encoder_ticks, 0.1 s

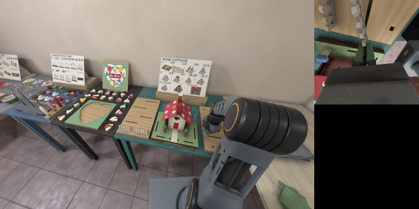R joints 27 13 120 0 47 53, 397 -170 65, 0 -1 -100, -98 -18 0, 6. Torso joints 414. Base. Camera 24 163 630, 75 -3 -66, -4 -100 0
2351,2193,3413,2045,2582,2651,6,414,0,0,2048

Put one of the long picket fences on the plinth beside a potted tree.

2329,2172,3435,2046,2581,2508,0,414,0,0,2048
